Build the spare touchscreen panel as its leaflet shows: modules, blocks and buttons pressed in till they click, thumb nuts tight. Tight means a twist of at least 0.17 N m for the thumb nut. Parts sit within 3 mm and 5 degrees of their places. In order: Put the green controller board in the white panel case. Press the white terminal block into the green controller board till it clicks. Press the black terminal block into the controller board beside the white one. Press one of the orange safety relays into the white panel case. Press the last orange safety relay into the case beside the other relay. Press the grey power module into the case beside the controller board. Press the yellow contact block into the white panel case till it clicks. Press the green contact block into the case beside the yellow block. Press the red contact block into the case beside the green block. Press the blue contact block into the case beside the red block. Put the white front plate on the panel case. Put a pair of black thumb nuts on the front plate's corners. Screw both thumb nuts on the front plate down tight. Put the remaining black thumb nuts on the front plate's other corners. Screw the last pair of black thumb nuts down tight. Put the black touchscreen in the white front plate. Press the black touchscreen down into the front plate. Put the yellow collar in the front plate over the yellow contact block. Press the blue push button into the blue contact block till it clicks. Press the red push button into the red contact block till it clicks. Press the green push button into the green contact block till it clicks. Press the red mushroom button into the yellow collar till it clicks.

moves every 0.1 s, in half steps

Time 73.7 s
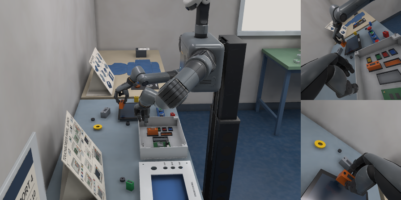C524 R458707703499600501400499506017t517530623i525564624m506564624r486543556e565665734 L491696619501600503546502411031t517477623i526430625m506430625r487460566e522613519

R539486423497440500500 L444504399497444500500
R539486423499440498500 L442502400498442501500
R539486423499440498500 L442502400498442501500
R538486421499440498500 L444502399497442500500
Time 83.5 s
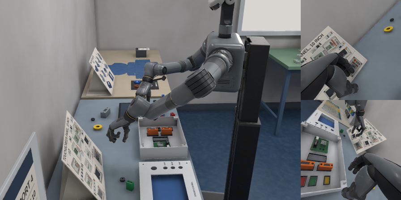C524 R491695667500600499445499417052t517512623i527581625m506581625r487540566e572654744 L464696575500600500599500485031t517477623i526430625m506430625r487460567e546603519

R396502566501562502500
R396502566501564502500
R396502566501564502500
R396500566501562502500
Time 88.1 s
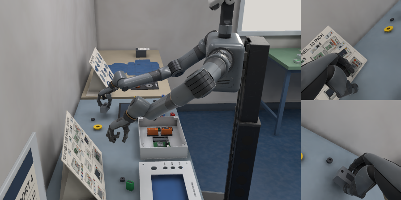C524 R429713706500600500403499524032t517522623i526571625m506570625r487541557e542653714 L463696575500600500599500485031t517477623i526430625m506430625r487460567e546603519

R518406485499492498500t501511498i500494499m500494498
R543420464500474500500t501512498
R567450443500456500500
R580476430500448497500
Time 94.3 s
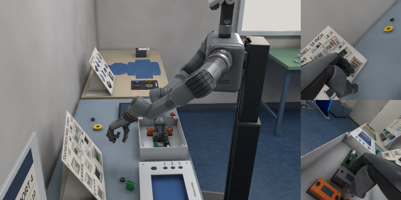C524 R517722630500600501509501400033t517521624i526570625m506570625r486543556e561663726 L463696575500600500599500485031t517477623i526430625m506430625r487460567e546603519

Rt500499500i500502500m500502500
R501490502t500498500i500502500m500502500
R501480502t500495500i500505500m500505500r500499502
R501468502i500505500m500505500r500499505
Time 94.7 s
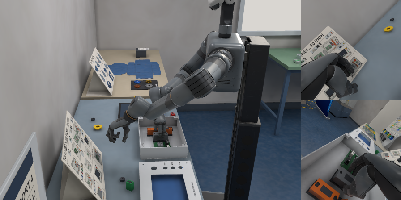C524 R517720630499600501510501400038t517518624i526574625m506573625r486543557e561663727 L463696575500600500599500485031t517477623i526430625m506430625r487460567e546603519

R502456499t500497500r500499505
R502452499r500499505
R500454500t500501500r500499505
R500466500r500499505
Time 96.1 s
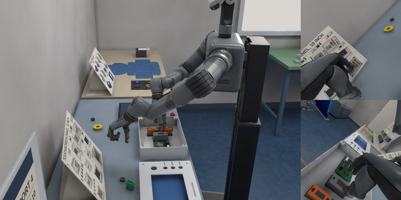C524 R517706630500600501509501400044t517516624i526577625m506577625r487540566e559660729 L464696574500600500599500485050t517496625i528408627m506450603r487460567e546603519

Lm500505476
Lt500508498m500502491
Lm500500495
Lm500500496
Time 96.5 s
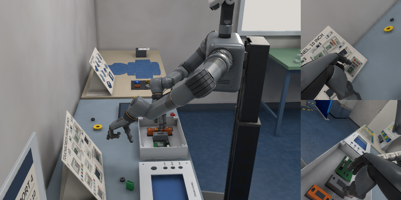C524 R517706630500600501510501400044t517516624i526577625m506577625r487540566e559660729 L464696574500600500599500485071t517513622i529395624m506457578r487460567e546603519

Rt500499500i500501500
Rt500493501i501508502m500490495
Rt500483501i502518502m500477481
Rt500476499i502524499m500470463
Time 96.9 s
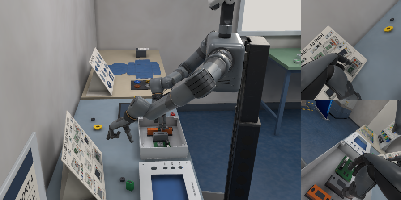C524 R517706630500600501510501400050t517509625i527587627m506565618r487540566e559660729 L464696574500600500599500485072t517513622i529395624m506456575r487460567e546603519

Rt500478497i502518497m500479460
Ri501510497m500491475
Rm500497490
Rm500499494
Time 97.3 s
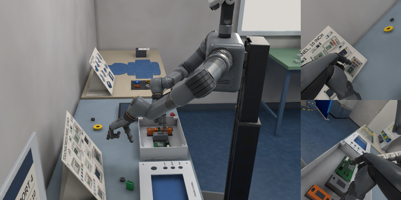C524 R517706630500600501509501400069t517488622i529604624m506544579r487540566e559660729 L464696574500600500599500485072t517513622i529395624m506456575r487460567e546603519

hold
hold
hold
R492500525500510500500t500505502i499495501 L508508478t500495501i499510501
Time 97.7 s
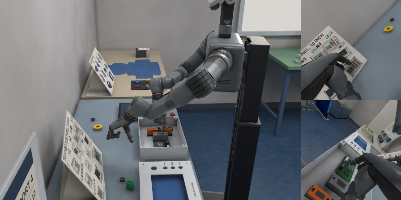C524 R517706630500600501509501400069t516487622i529604624m506543575r487540566e559660729 L464696574500600500599500485072t517513622i529395624m506456575r487460567e546603519

R484500553500524500500t500510502i499489501 L516516450t500489502i499515501
R479500580499536498500t500511501i499490500 L524524423500502500500i499514501
R473500601500546500500t500511501i499493499e570492556 L530530402t500488500i499512500
R469500609500550500500i499493499e575490552 L533536394500502500500t500489500i499512500
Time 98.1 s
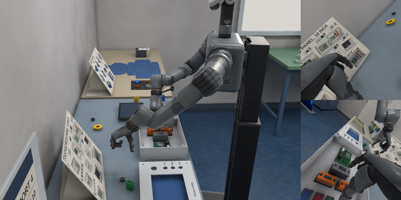C524 R512706646500600501483501401052t517498625i528591625m506543575r487540566e570658739 L468701559500600500599500484051t517501624i527412625m506456575r487460567e553600516

R471500608500548500500t500504499i499489500 L532534395501504502500t500489500i499511500
R473500593500540500500t500504498i499489500 L527530407t500488500i500505500
R476502575501534502500t500507499i500496500 L524526425502502499500t500497500i500503500
R478502568501532502500t500510500i500496500 L520524434t500502500i500501500
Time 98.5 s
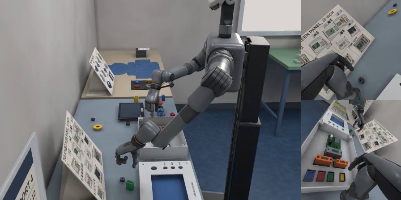C524 R506707667500600500453500412039t517506624i527580625m506543575r487540566e582655747 L475708539500600500598500481033t517488624i526422625m506456575r487460567e560600514

R477500582500536500500t500501500 L518522438t500499500
R473500598500544500500t501510500i499485498m500500498r500500499 L519520442i500501500
R469500609500548500500t500501500i500498500m500501500r500500501 L513510460t500496500
R469500612500550500500t500503500i500502500m500500501 L506504485i500503500
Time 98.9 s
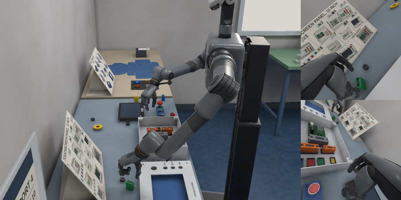C524 R500707688501600500427500431026t517514624i526571624m506544574r487540566e592652751 L478712527500600501598500481032t517488624i526423625m506456575r487460567e567606512

R467502614501550502500t500501500m500500501r500500501 Lt501484498i499516497m500500498r500500498
R468502611501550502500 Lt500497500i500499500m500501500r500500501
R468502611500550500500t500502500 Lm500500501r500500501
R468500608500550500500 Li501491501m500500501r500500501
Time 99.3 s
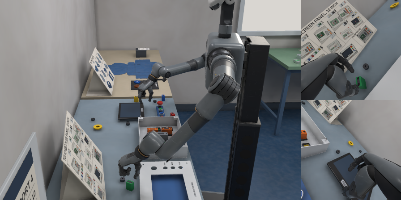C524 R493707713501600500407500464029t517515624i526577625m506544575r487540567e598651752 L478712527500600500598500481024t517482624i526426625m506456575r487460567e567606512

R469500609501550502500
R468502611501550502500
R468500611500550500500 Lt500501500
R466500609502550499500
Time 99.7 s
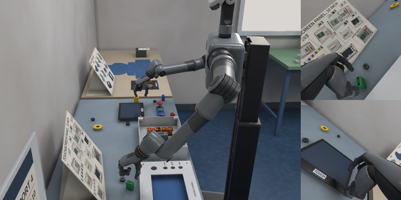C524 R486707737500600499400500502028t517516624i526577625m506544575r487540567e598653750 L478712527500600500598500481028t517484624i526423625m506456575r487460567e567606512

R466504609503550500500
R468508605501550502500
R476520583501542502500
R484534550503532500500
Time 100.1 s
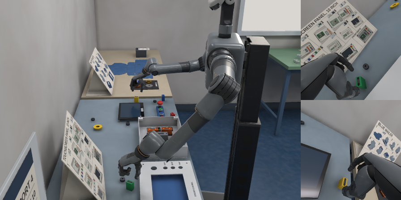C524 R479710760500600499407500537028t517516624i526577625m506544575r487540567e591656747 L478712527500600500598500481029t517484624i526423625m506456575r487460567e567606512

R492530522503518500500
R497514503 L502500499
hold
R499500496500500500500
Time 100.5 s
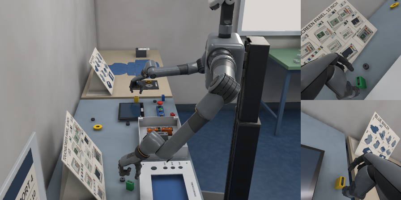C524 R478713763500600500411500545028t517516624i526577625m506544575r487540567e589658745 L478712526500600500598500481029t517484624i526423625m506456575r487460567e567606512

hold
R500512500 L498510501
R500526500 L498524501500502500500
R500534500 L498532501
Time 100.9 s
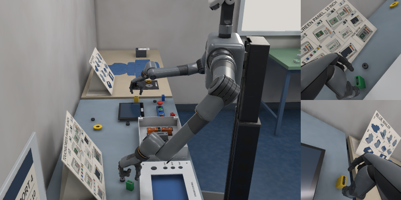C524 R478716763500600500411500545028t517516624i526577625m506544575r487540567e589659744 L478715527500600500598500481029t517484624i526423625m506456575r487460567e567609512

R499532498t500501500i500499500 L500532500t500498500i500501500
R502528499t499507500i499493500 L500528500t500493500i499506500
R502522499t500512500i499488500 L500520500t500488500i499512500
R500514500t500508499i499493499m500500499r500500499 L500510500t500493499i499506499r500500499
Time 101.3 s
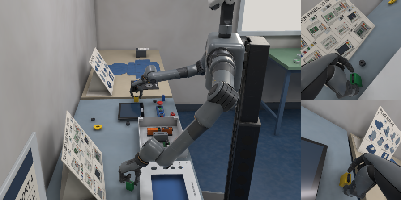C524 R478723762500600500411500545019t517522624i526571625m506544575r487540567e588661742 L478721527500600500598500480020t517479624i526429625m506456575r487460567e567614513

Rt500500499i500499500m500501500 L500504500t500500499i500501500r500500499
Rt500505499i499494499m500501500 Lt500495499i499506499
Rt501518496i498481495m500500498r500500498 Lt501481495i498520494m500500497r500500498
Rt503531489i497469487m500500497r500500497 Lt503467488i497532486r500500497
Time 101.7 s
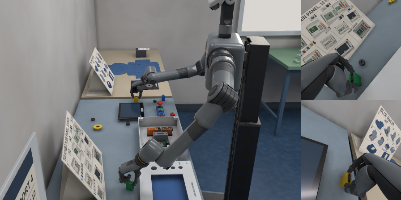C524 R478723762500600500411500545013t516525623i525566625m506544574r487540566e588661742 L478721527500600500598500480014t516475623i525434624m506456574r487460566e567615513

Rt505535486i497467484m500500497r500500497 Lt505463485i497534483m500500497r500500497
R501494502t506531489i498470487m500500497r500500497 L500494500t506466487i497532485m500500497r500500497
R501486502t507526492i498474489m500500497r500500497 L500486500t508470489i497530487m500500497r500500497
R500478500t507521494i498478492m500500497r500500497 L500476500t510474491i498526489m500500497r500500497
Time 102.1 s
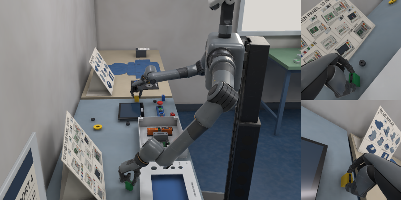C524 R478722762500600500411500545011t513527623i525565625m506544570r487541562e588661742 L478720527500600500598500480011t512472622i525435624m506456570r487460562e567614513

R500472500t508517496i499483494m500500497r500500497 L499470498t510477493i498522491m500500497r500500497
R500478500t507512497i499487496m500500497 L500478500t508482495i498518494m500500497r500499497
R500490500t505509498i499490497m500500497r500501497 Lt507485496i499515495m500500497
Rt503508498i499492498m500500497 Lt505486497i499514496m500500497r500499498
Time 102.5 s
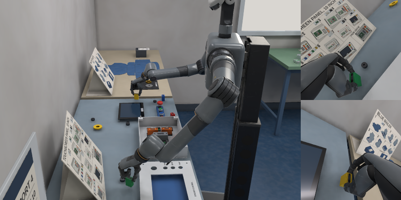C524 R478718762500600500411500545013t517525623i525566625m506544566r487541559e589660744 L478716527500600500598500480013t516474623i525434625m506456566r487459558e567610512

Rt502509498i499491498m500500497 Lt504488497i499513496r500499499
Rt502512498i499489497r500501499 Lt502487497m500499498r500499499
Rt502514497i499487496 Lt502486497r500499499
Rr500501499 Lt502484496i499515495
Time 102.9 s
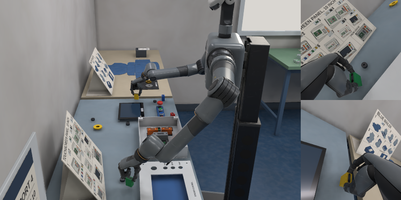C524 R478718762500600500411500545013t517525623i525566625m506544563r487542557e589660744 L478716527500600500598500480014t517475623i525434625m506455564r487458557e567610512

Rt502513497 L502498499
Rt502512497i499488496
L502500499
hold
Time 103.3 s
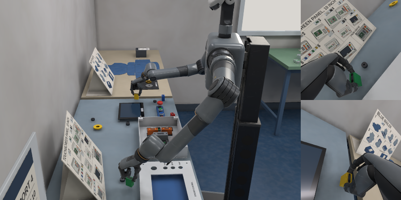C524 R478718762500600500411500545013t517525623i525566625m506544563r486543556e589660744 L478716526500600500598500480014t517474623i525434624m506455563r486458556e567610512

Rt502514497i499487496 Lt503483496i499516495
R500492500t502516496i499485495
R500470500
R500442497 Lt503484496i499515495
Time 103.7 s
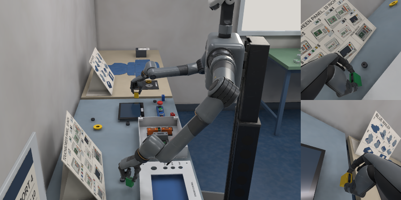C524 R478713762500600500411500545013t516526623i525566625m506544563r486543556e589659744 L478716526500600500598500480013t517474623i525434625m506455563r486458556e567610512

R503414487500496500500 Lt503485496
R507404468500486500500i499486496
R516428435500466500500
R520460405500450500500
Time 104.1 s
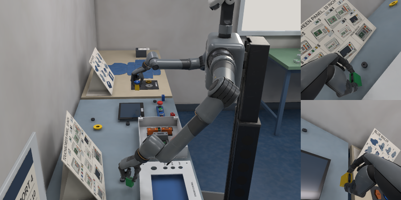C524 R480696752499600500404499528013t516526623i525566625m506544563r486543556e593655749 L478716526500600500598500480014t517474623i525434625m506455563r486458556e567610512

R522484390500444497500t504514497
R523496384500442497500
R523500384500442500500t504513497i499487496
R524502383498444501500t503513497
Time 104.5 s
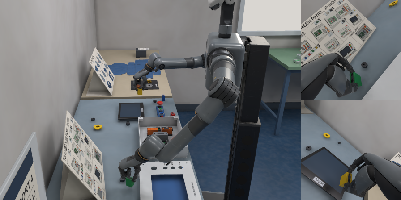C524 R485695727499600501401500486013t517526623i525566625m506544563r486543556e596652751 L478716526500600500598500480014t517474623i525434625m506455563r486458556e567610512

R524502383499444498500
R524500383499442498500
R523500384499442498500
R523500384500444500500
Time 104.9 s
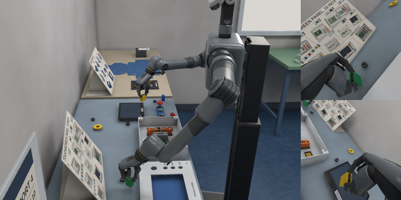C524 R491694701499600501416500446013t517526623i525566625m506544563r486543556e592651752 L478716526500600500598500480014t517474623i525434625m506455563r486458556e567610512

R523500384498444501500
R524500383497444500500
R524500383499444498500
R523504384500444500500
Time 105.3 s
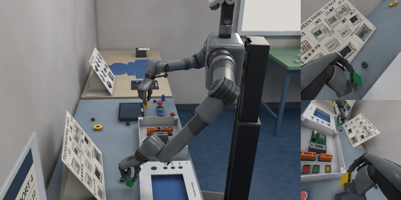C524 R496694676499600501446500416013t517526623i525566625m506544563r486543556e581652750 L478716526500600500598500480014t517474623i525434625m506455563r486458556e567610512

R523516387500444500500t502512497i499488496
R519536401499448498500
R512570433497466500500t502513497
R507592465498486501500t502514497i499486496
